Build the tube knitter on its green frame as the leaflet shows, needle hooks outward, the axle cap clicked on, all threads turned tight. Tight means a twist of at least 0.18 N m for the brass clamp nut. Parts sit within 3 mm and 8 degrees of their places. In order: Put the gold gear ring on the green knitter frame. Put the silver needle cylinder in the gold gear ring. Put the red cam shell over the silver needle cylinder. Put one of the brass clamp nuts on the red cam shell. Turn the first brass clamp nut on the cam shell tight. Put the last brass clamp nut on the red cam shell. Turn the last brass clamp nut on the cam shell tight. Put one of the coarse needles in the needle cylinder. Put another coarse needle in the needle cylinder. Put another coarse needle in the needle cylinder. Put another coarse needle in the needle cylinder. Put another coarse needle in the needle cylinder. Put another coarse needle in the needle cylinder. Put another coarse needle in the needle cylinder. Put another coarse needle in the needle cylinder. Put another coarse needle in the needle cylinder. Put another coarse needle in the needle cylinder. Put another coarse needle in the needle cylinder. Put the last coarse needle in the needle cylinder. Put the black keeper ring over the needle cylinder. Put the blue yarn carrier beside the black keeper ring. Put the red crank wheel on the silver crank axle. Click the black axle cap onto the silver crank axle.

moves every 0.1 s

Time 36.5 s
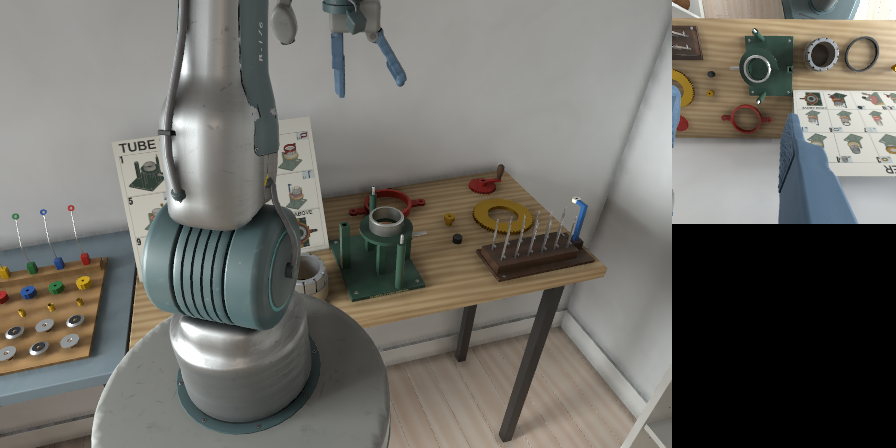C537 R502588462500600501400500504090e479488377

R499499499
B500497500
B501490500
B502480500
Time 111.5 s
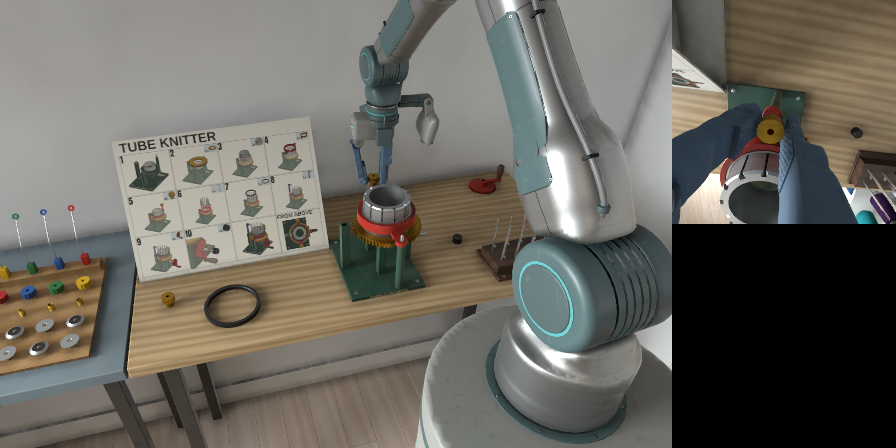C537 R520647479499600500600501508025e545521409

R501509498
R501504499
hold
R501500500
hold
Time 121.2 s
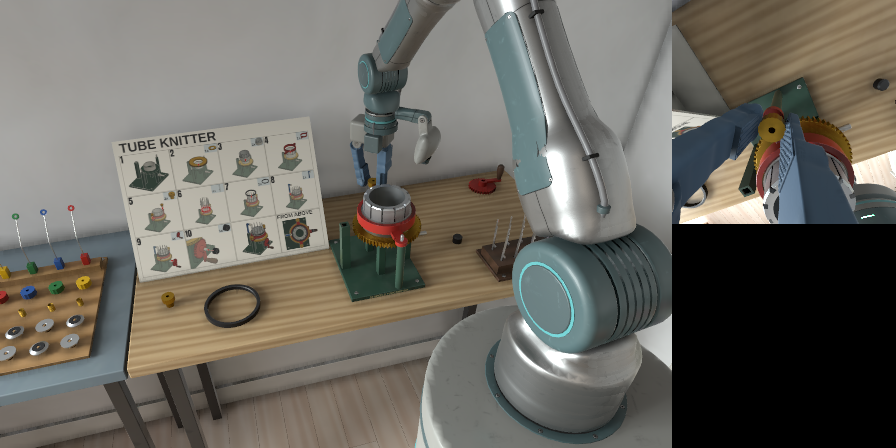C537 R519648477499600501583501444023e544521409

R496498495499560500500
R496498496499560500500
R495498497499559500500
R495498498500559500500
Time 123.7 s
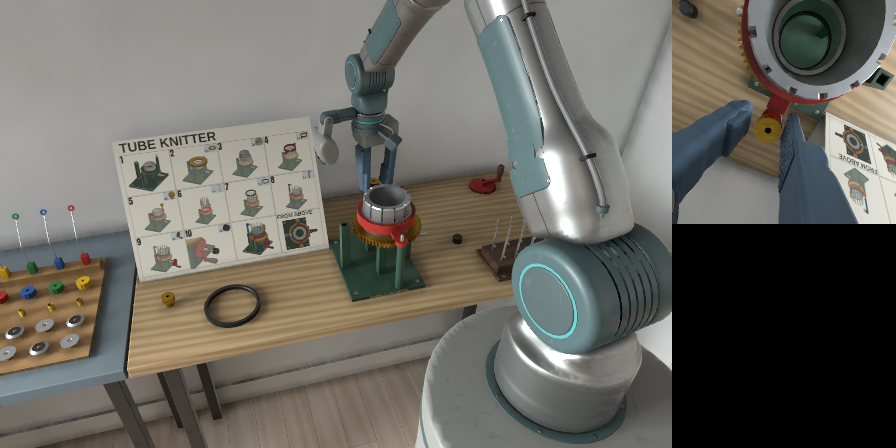C537 R514649476500600500412500452033e541522409

R505499494500441500500
R506498494500440501500
R508498495500441501500
R508499497500441501500
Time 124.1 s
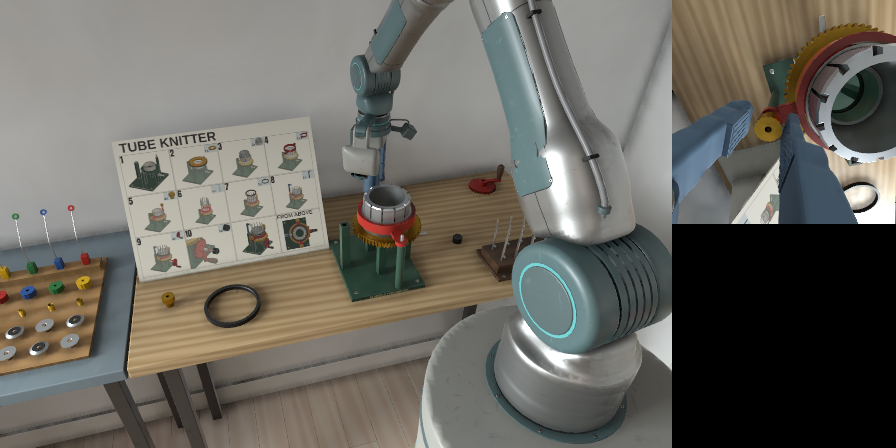C537 R516648475499600500480500402033e542521408

R508499499500440500500
R508499500501440500500
R508498501501441501500
R508499502500441501500
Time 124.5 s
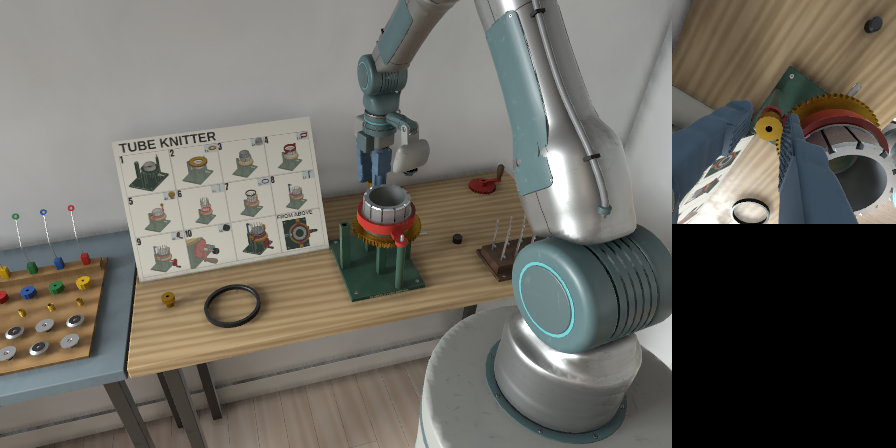C537 R519648475498600500562501422033e544521408

R506499504500441500500
R505499505501442500500
R503498505501451500500
R502498504500464500467
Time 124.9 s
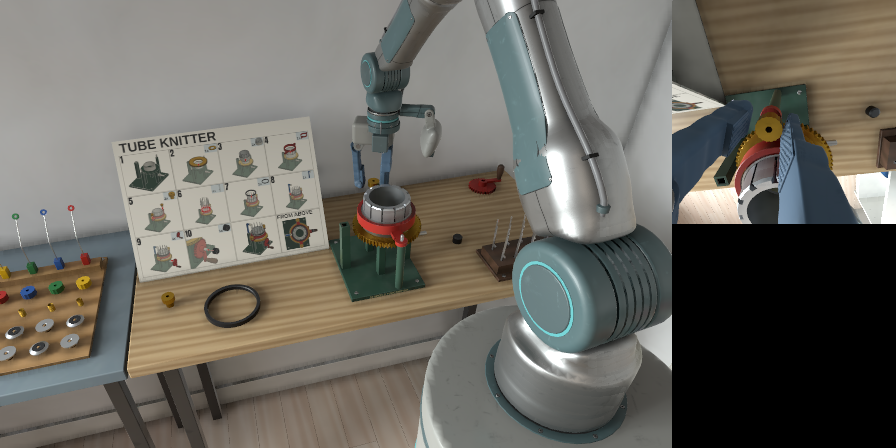C537 R521648478499600500599501487033e545522409

R500499502500480500500
R499499500501495500500
R499498497501512500500
R500498495500527500500
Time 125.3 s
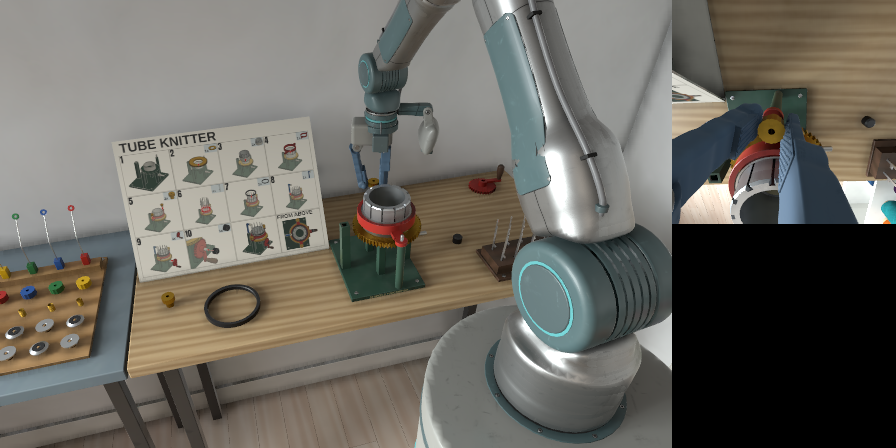C537 R520649478499600500599500486023e544522410

R499498494500543500500
R498498493500554500500
R497498493500559500500
R496498494499560500500
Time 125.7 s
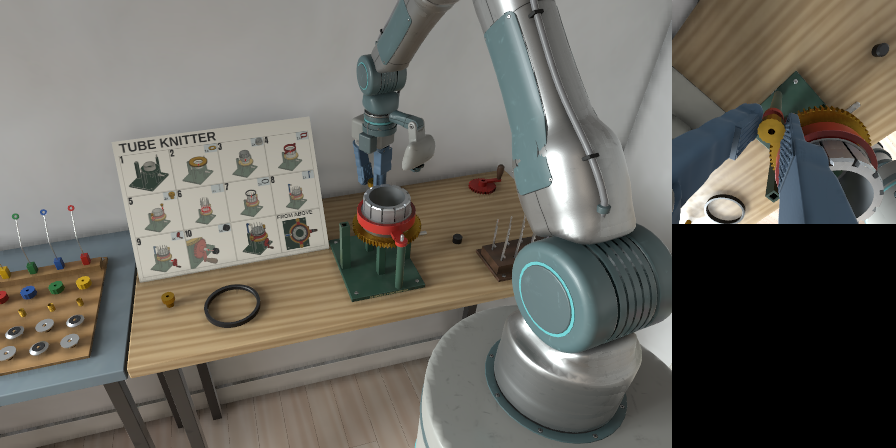C537 R519649476500600501561501421023e544521409

R495498495499560500500
R494498497500560500500
R494497498500560500500
R494497499500560501500
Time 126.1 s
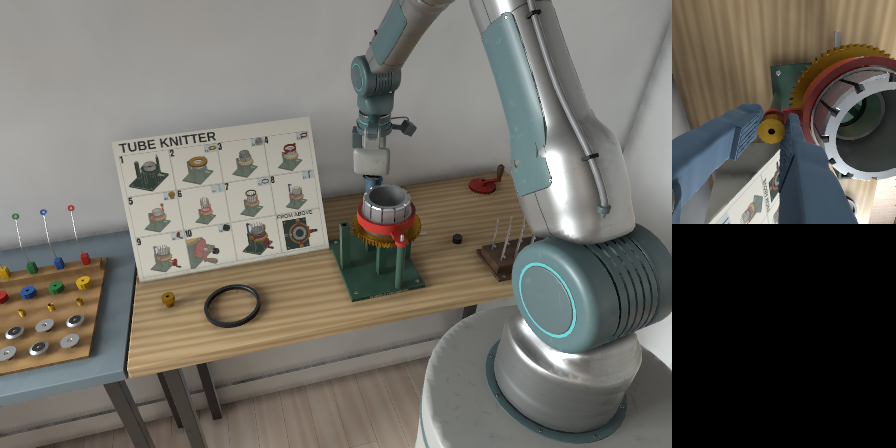C537 R517649475500600501478501402023e542521408

R495497501500559501500
R495497502500559500500
R496497503500560500500
R497497504500558500500
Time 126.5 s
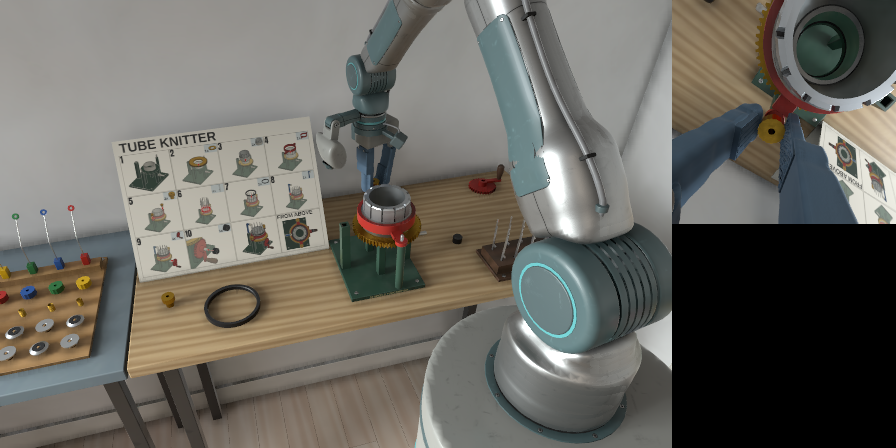C537 R515649477500600500411500454023e541522409

R498497504500548500500
R499497503501536500510
R499497501501521500500
R498497500
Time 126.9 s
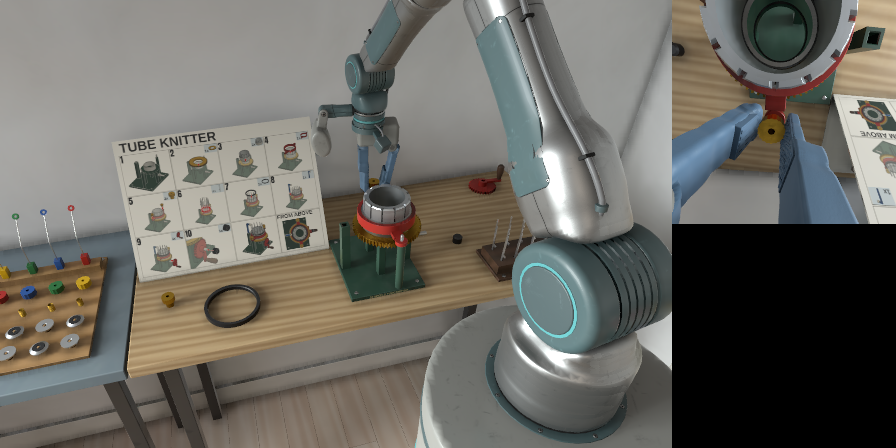C537 R514649478500600500400500497029e541523410

R498497499
hold
hold
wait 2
R501499497500487500500
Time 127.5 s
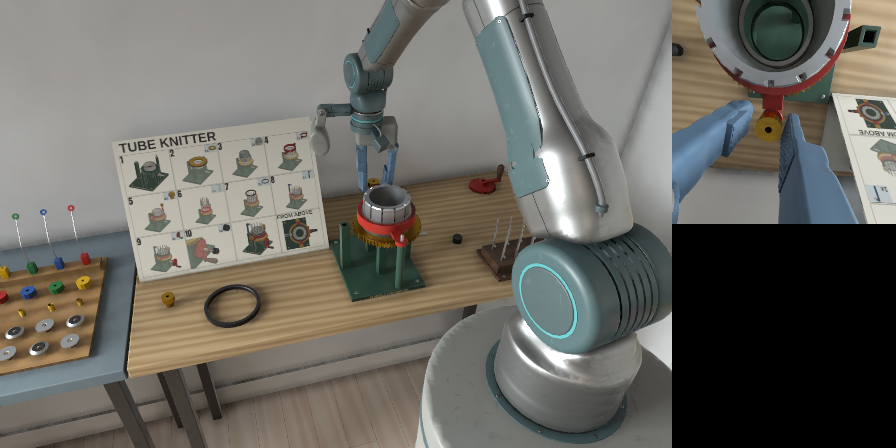C537 R513648478500600500400500497033e541523410

R501500495500472500500
R502499494500456501500
R504499493500446501500
R506498493500442501500
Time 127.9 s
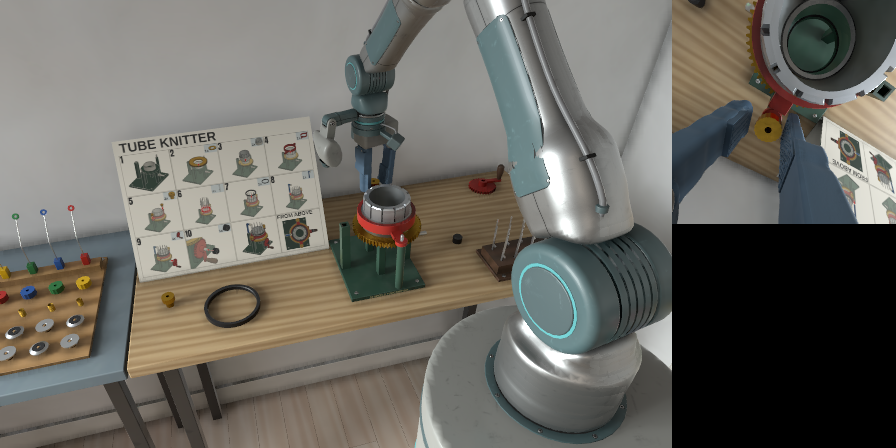C537 R514649476499600500418500442033e541522409

R506498494500441500500
R507498496500440500500
R508499497500440500500
R509499498500441501500
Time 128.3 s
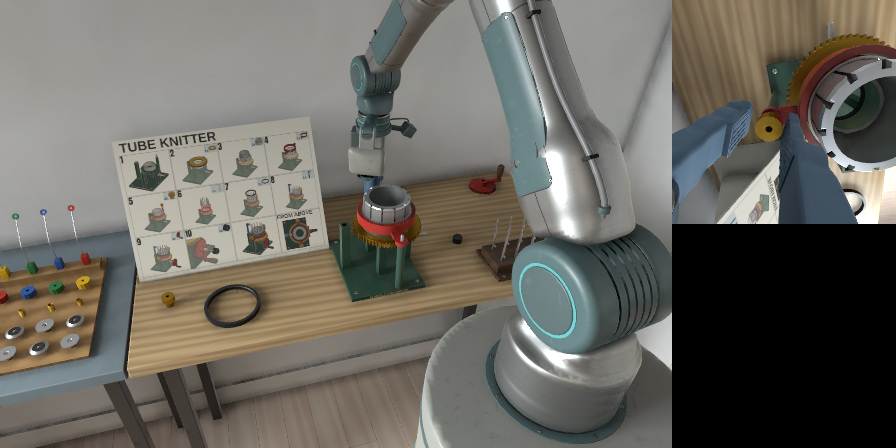C537 R516649475500600500481500402033e542521408

R508499500500441501500
R508499502501440500500
R507499503501440500500
R506498504500441500500
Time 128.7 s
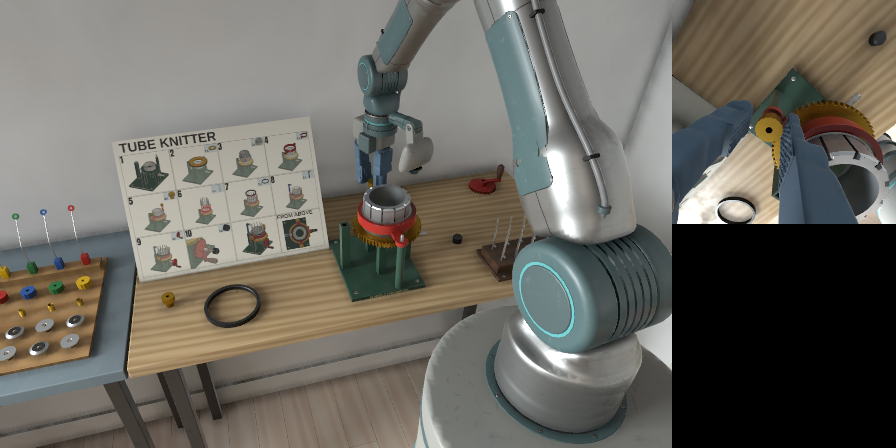C537 R520649476499600500571501429033e544521408

R505498505500443500500
R504499505500451501500
R502499503501463501467
R500499501501480500500
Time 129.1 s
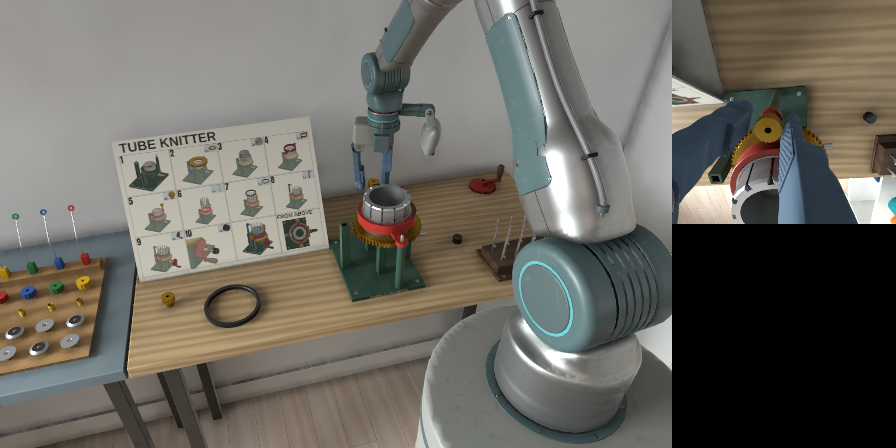C537 R521649478499600499600501493032e545522410

R498498499501495500500
R500498497500513500500
R500498496500528500500
R499498494500543500500
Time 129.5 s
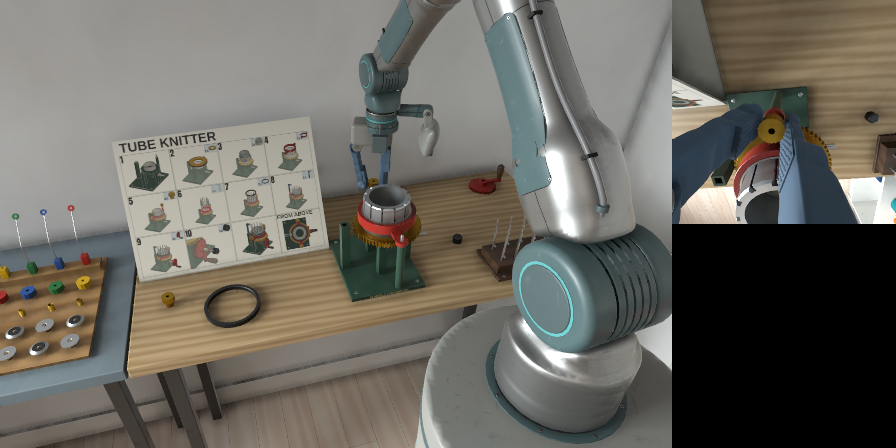C537 R520649478499600500598501479023e544522410

R498498494500554500500
R497498494499558500500
R496498495499559500500
R495498496499559500500
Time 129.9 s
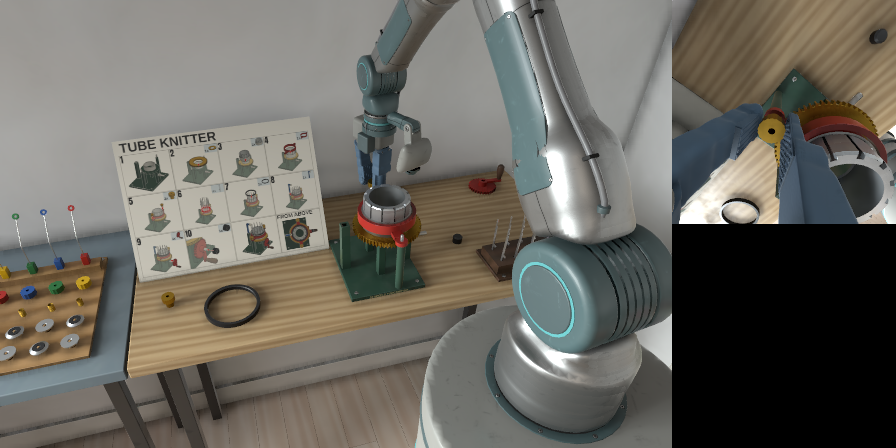C537 R519649476499600501552501414023e544521408

R495498497499559500500
R495498498499560500500
R495498499499560500500
R495497501499559500500
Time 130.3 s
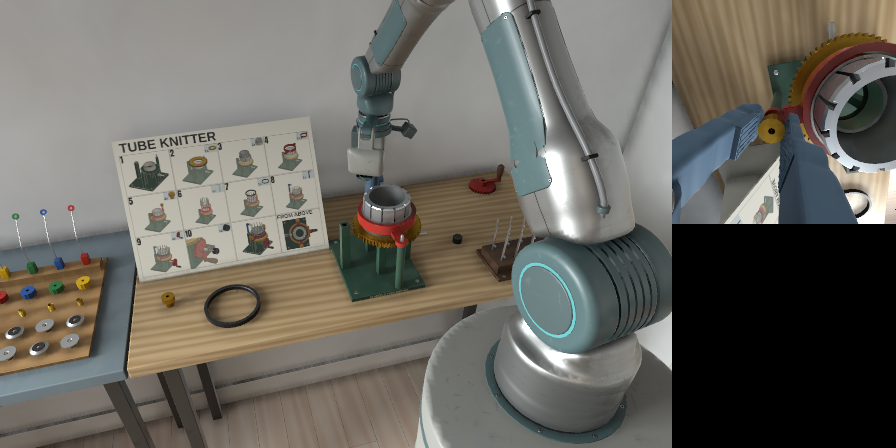C537 R516649476500600501468501405023e542521408

R496497502499559500500
R496497503500560500500
R497497504500558500500
R499497503500549500500
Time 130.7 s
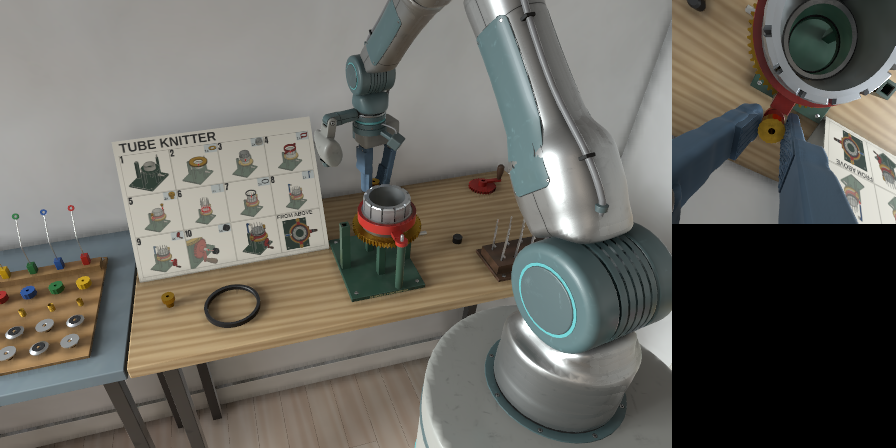C537 R514649477500600500407500463023e541523410

R499497502500536500510
R499497501501520500500
R498498500501507500500
R499499499500501500500
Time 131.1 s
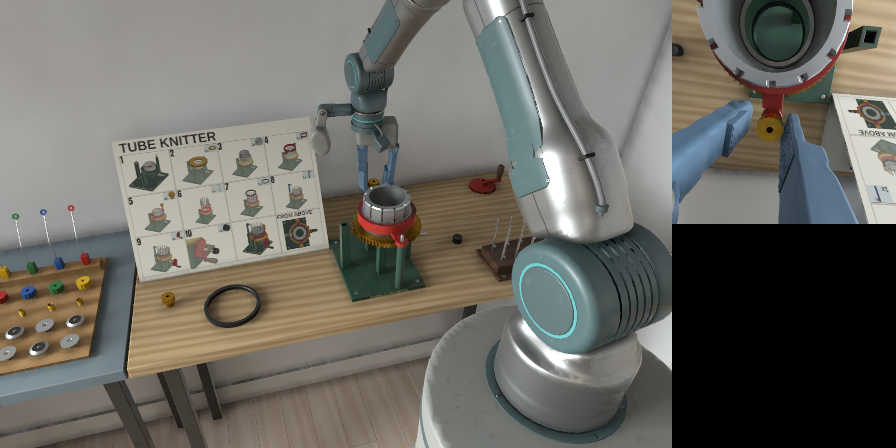C537 R513648478500600500400500497033e541523410

hold
R501499499
hold
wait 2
R501499497500487500500
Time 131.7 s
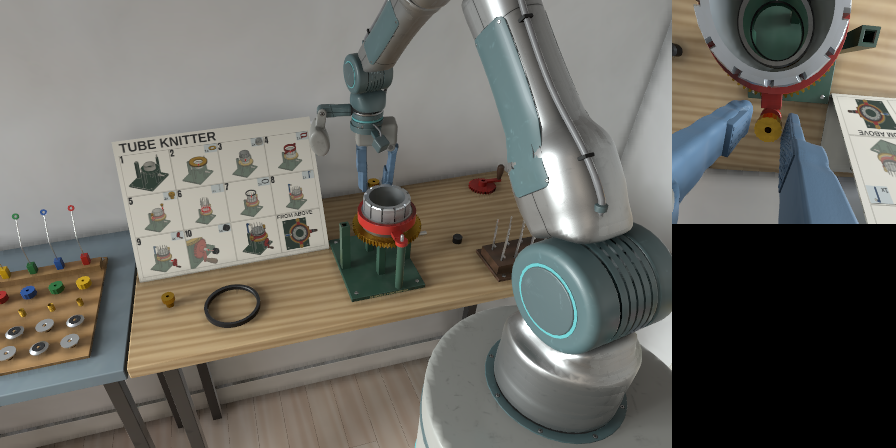C537 R513649478500600500400500497033e541523410

R502499495500472500500
R503499494501456501500
R504498493501446501500
R505498493500442500500
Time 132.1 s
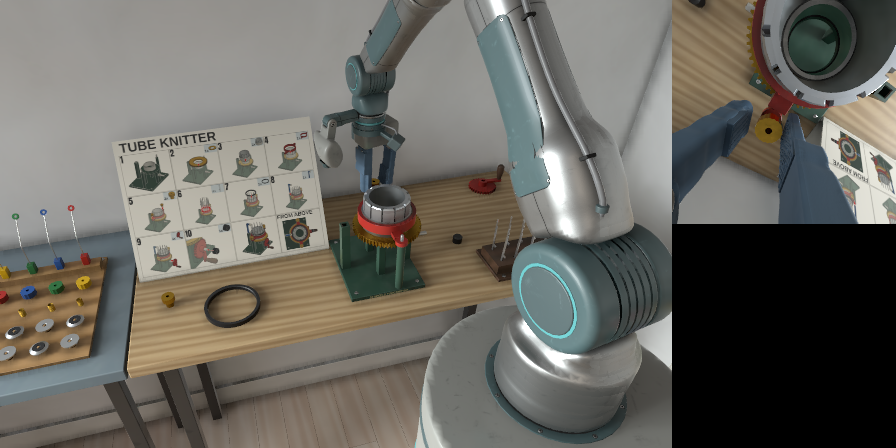C537 R514649476499600501418500442033e541522409

R506498494500441500500
R507499495500440501500
R508499497500440501500
R509499499500441500500
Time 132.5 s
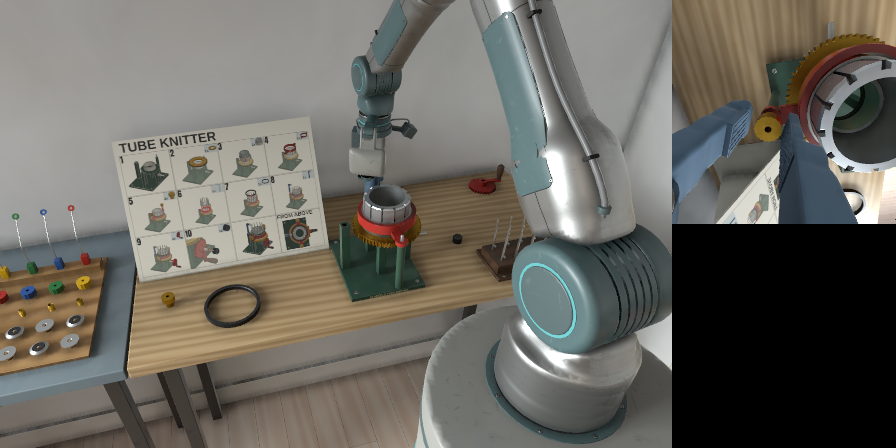C537 R517649475499600500492500400033e543521408

R508499500500441500500
R508499501501441500500
R507499503501440501500
R506498504500440501500
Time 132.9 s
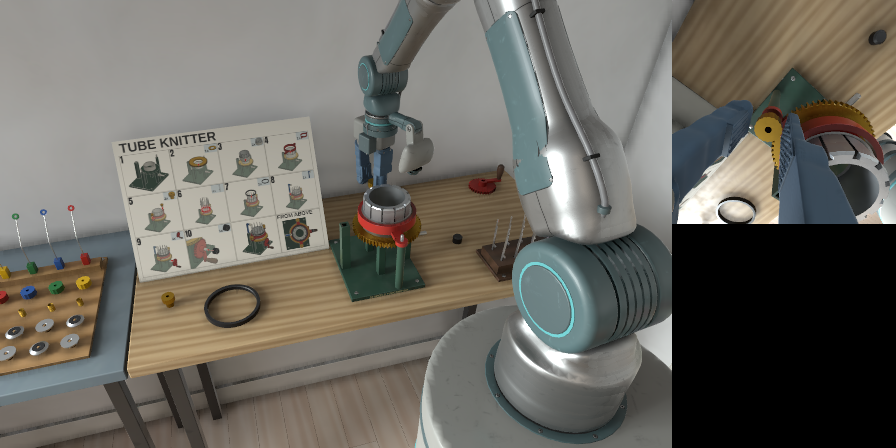C537 R520649476499600500571501429033e544521408

R505498505500442500500
R503499505501452500500
R502499504501464500467
R500498501500480500500
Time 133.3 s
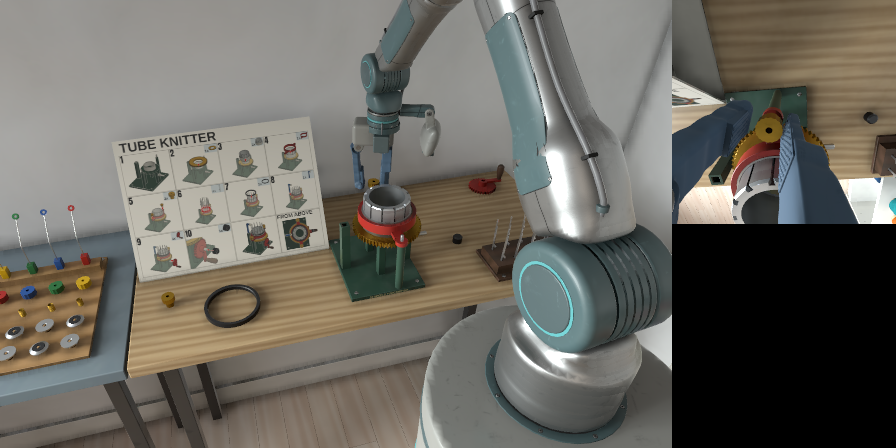C537 R521649478499600500600501492033e544522410

R499498499500495500500
R498498498500512500500
R500498496500528500500
R499498495501543500500
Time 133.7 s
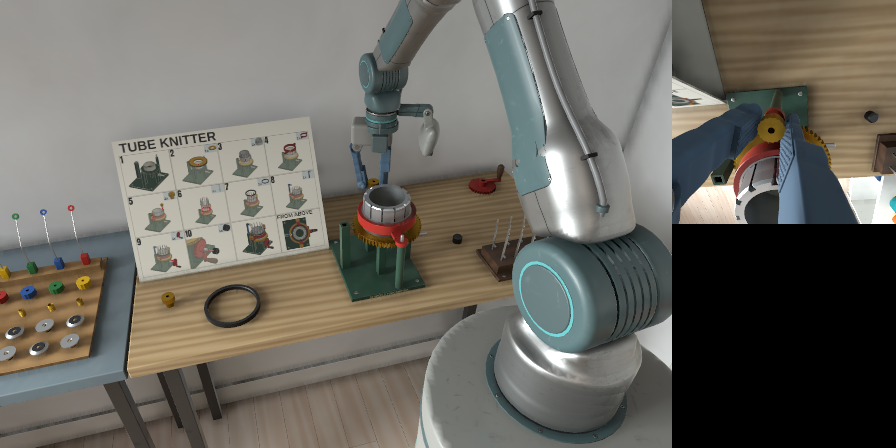C537 R520649478499600499598501479024e544522410

R498498494500554500500
R497498494500558500500
R496498495500559500500
R495498496499560500500
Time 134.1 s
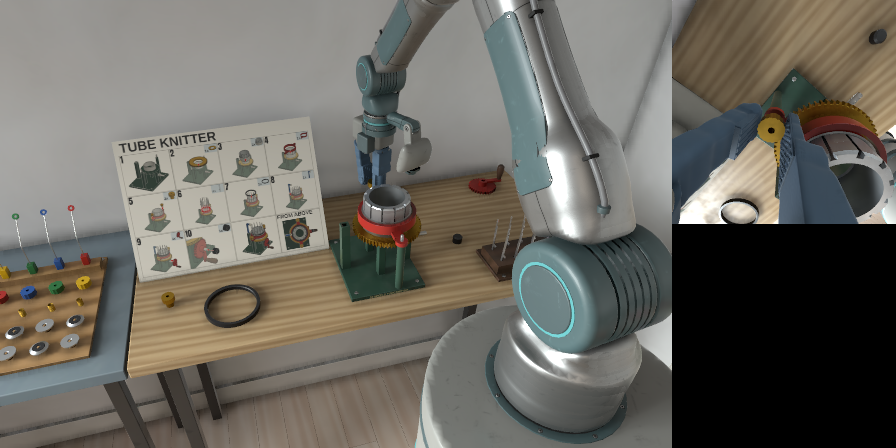C537 R519649476500600501552501415024e543521408

R495498497499560500500
R495498499500559500500
R495498500500559500500
R495498501500560500500
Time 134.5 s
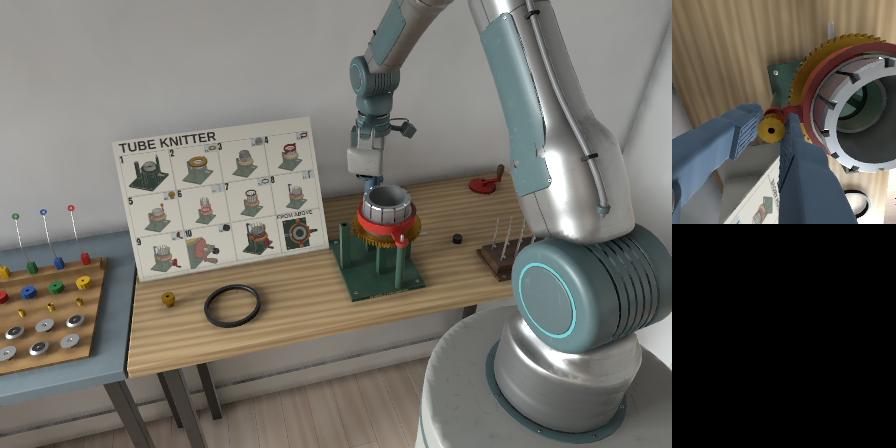C537 R516649476500600500468500405024e542522408

R496498502500560500500
R497498503501559500500
R497498504501557500500
R499498503501549500500
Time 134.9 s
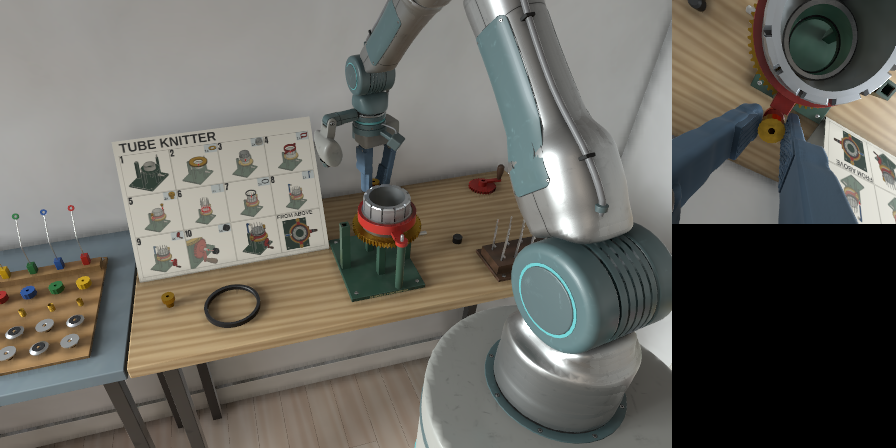C537 R514649477500600500407500463023e541523409

R499498503500537500510
R499498501500520500500
R498498500
R498498499501501500500
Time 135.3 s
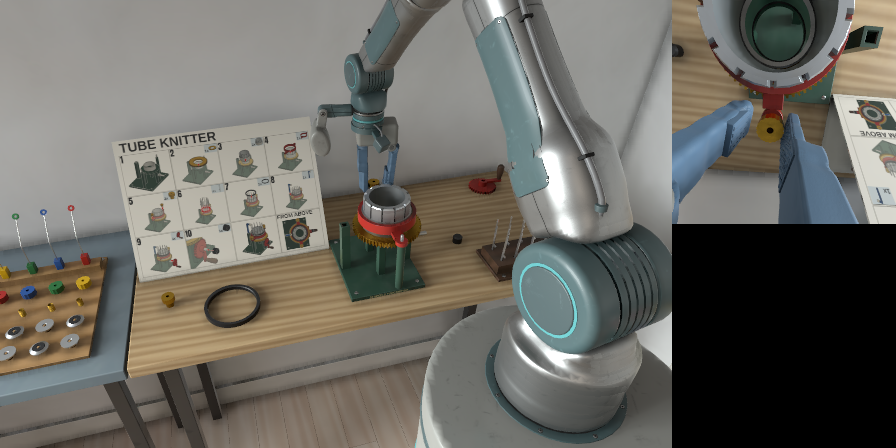C537 R514649478500600499400500497033e541524410

hold
hold
hold
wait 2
R501499497500486500500
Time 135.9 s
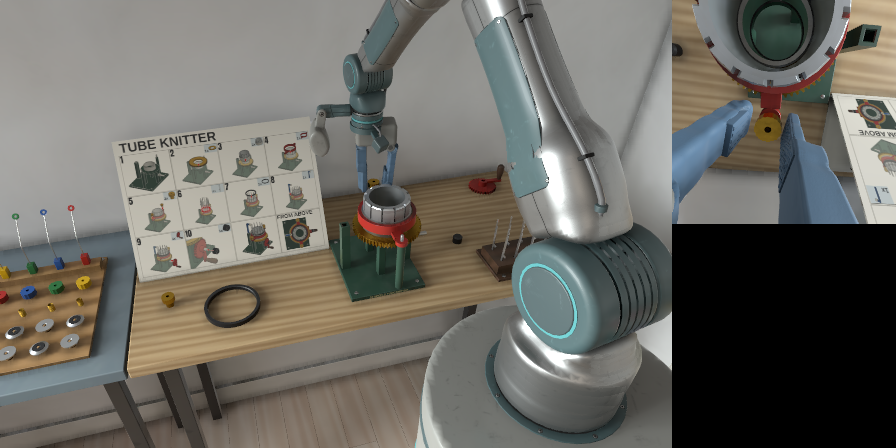C537 R513649478500600500400500497034e540523410

R502499495500471501500
R503499494500457501500
R504499493500447500500
R505499493500441500500
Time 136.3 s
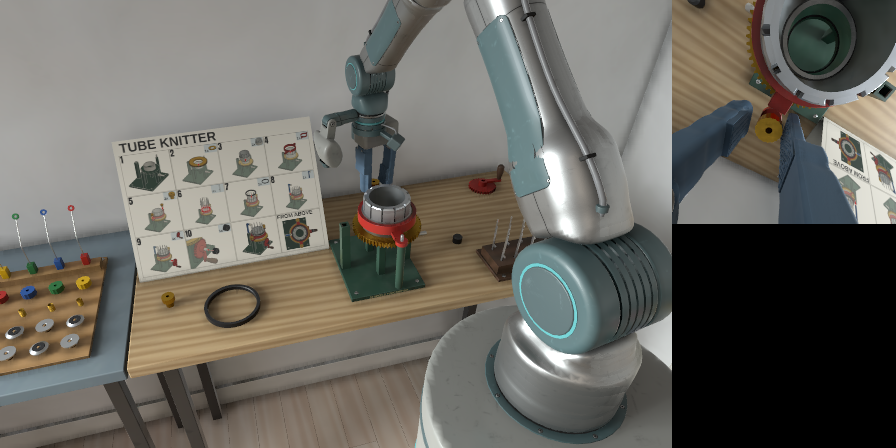C537 R514649476500600500418500443034e541522409

R506498494500440501500
R508498495500441501500
R509498497500441501500
R508499499500440500500
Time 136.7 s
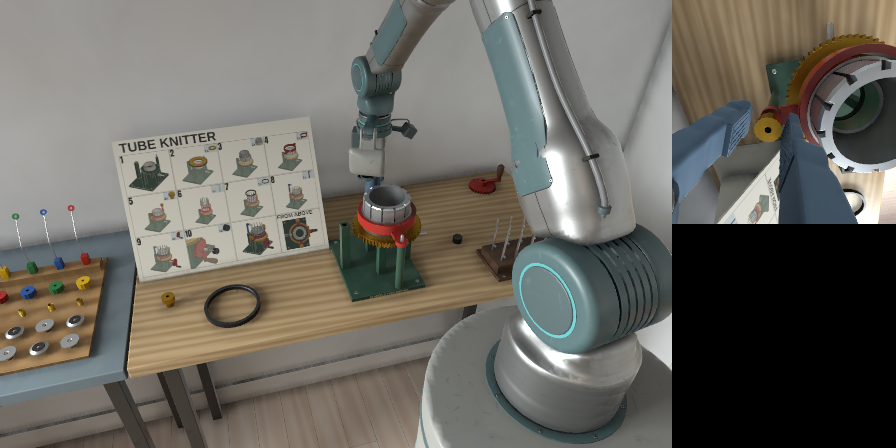C537 R517649475499600500491500400034e543521408

R508499500501440500500
R508499501501441500500
R507498503500441501500
R506499504500440500500
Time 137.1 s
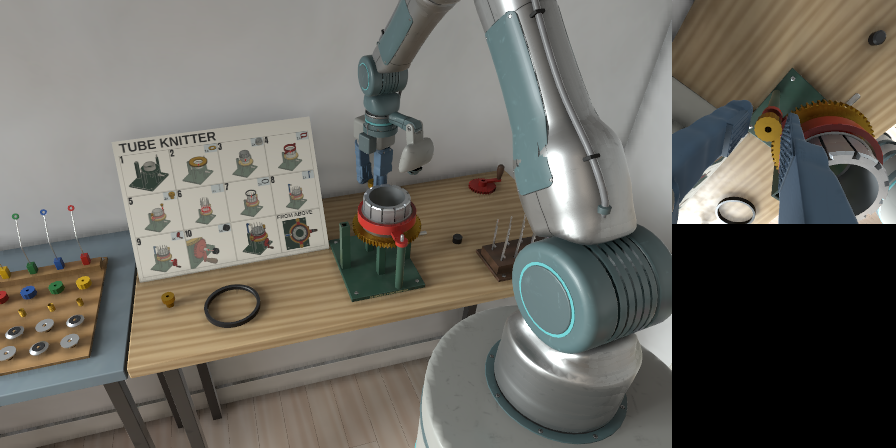C537 R520649476499600500571501429034e544521409

R505499505501442500500
R503498505501452500500
R502498504500464500467
R500499501500480500500
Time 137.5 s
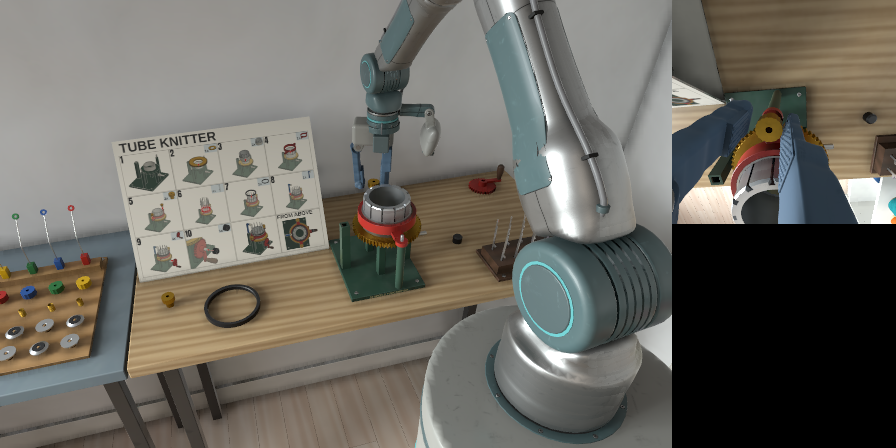C537 R521649478499600500600501492034e544522410

R499499499500495501500
R500498497500512500500
R500498496500528500500
R500498495500543500500
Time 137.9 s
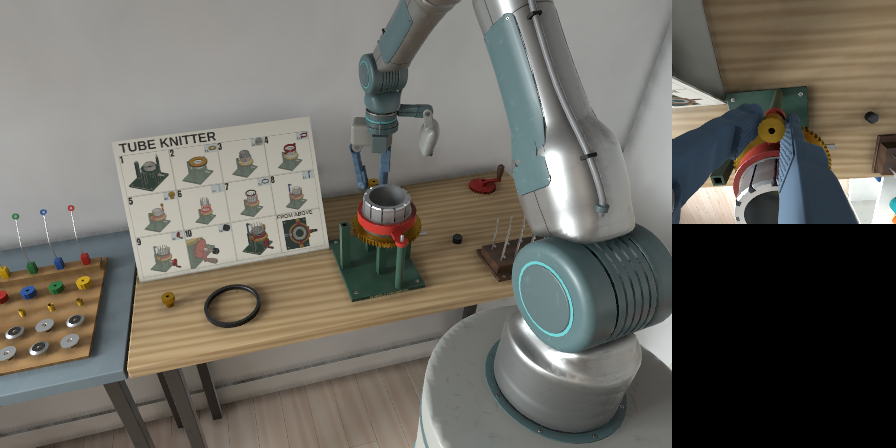C537 R520649478499600500598501480023e544522410

R499498494500554500500
R497498494500559499500
R497498495500559499500
R496498496500559500500
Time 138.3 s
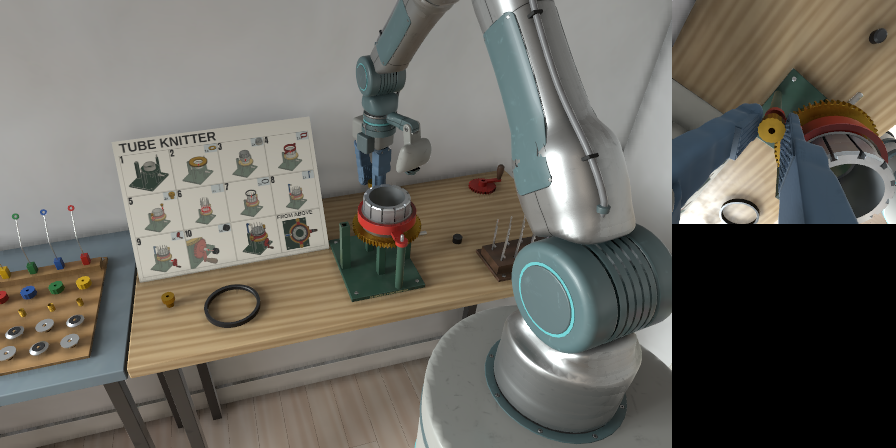C537 R519649476500600501552501415023e543521408

R495498497500559500500
R495498498499560500500
R495498499499560500500
R496498501500560500500
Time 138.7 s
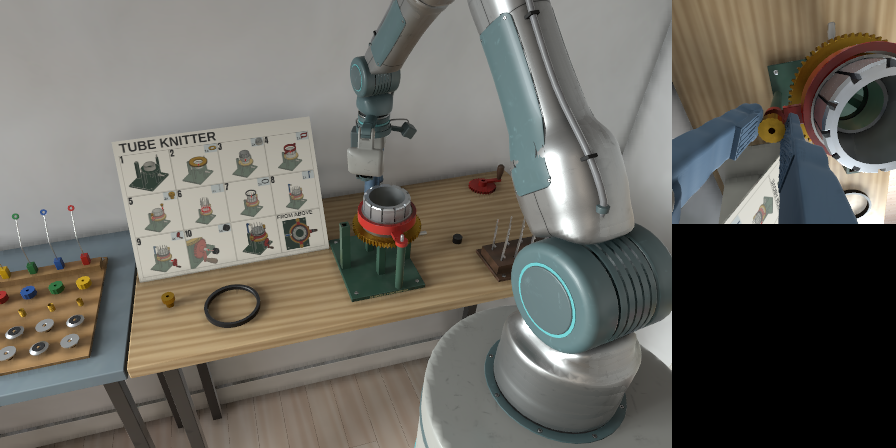C537 R516649476500600501468500405023e542522408

R496498502500559500500
R497497503500559500500
R498497503500558500500
R499497503500549500500
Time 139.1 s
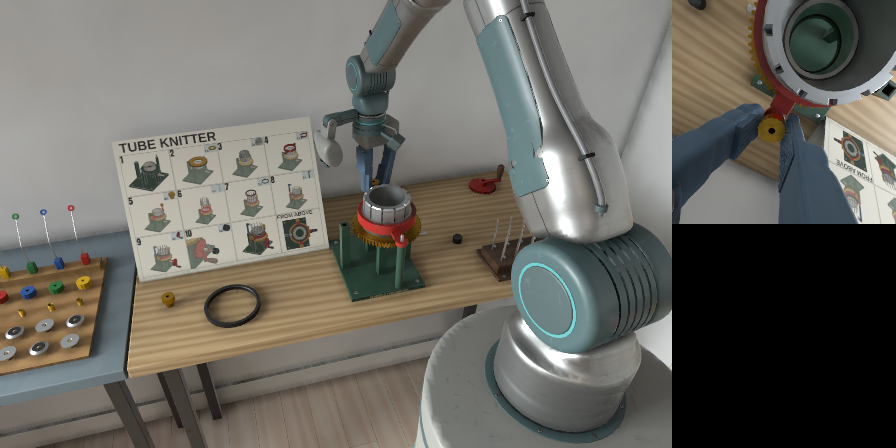C537 R514649477500600500407500462023e541523409

R500497502500537500510
R499497500500520500500
R498498499500507500500
hold
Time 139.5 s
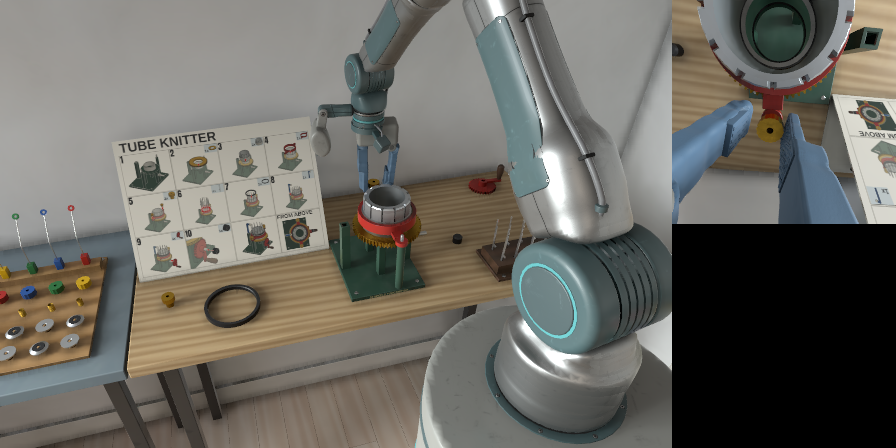C537 R514649478500600500400500497033e541523410

hold
hold
hold
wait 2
R501498498500487500500
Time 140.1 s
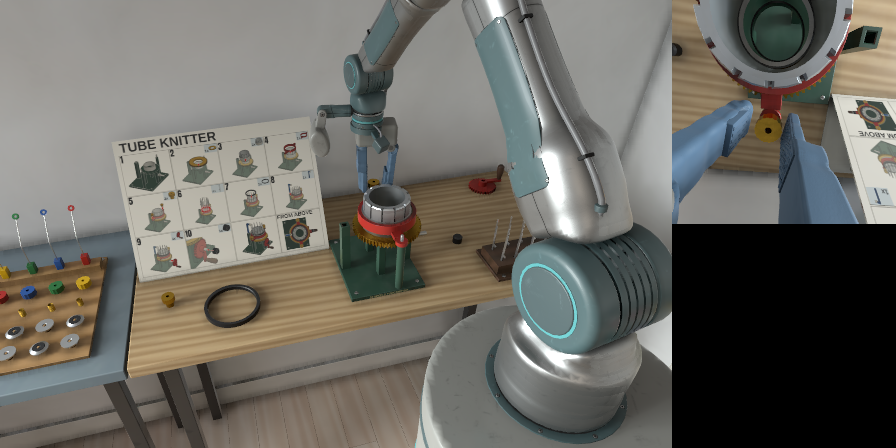C537 R513649478500600500400500496033e541523410

R501498496500472500500
R502498494500457500500
R504499493501447501500
R506499493500441501500
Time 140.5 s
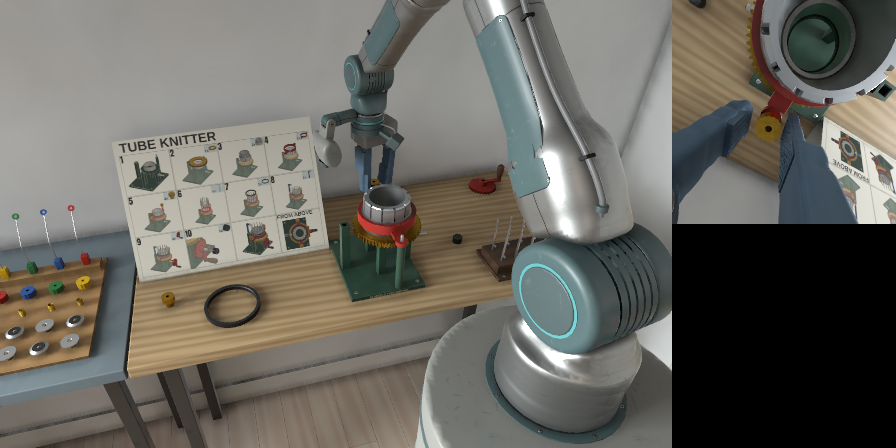C537 R514649476500600500418500443033e541522409

R507498494500440501500
R507498495500441500500
R508499497500441500500
R508499499500440501500
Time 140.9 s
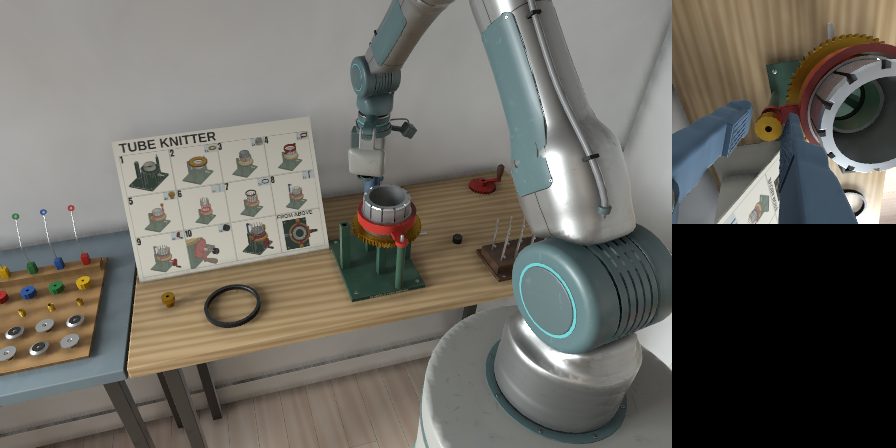C537 R517649475500600500491500400033e542521408

R508499500500440501500
R508499501501441500500
R507499503501441500500
R506499504500441500500
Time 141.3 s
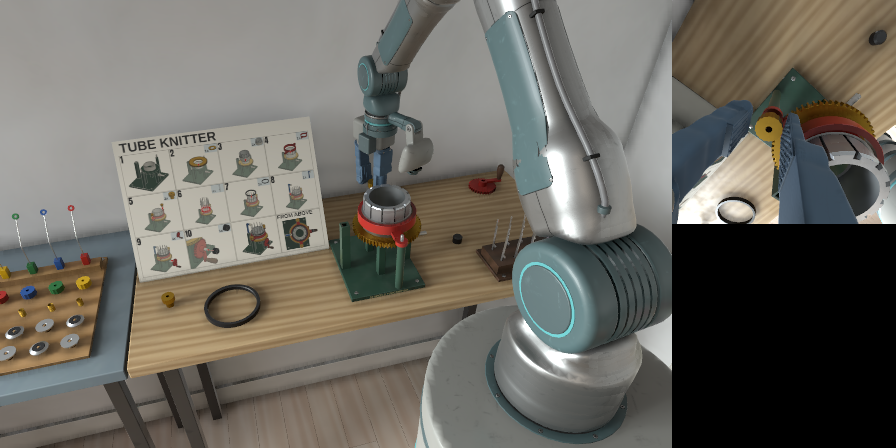C537 R520649476499600500571501429033e544521409

R505498505500442501500
R504498505500451501500
R502498504501464500467
R500499501501480500500
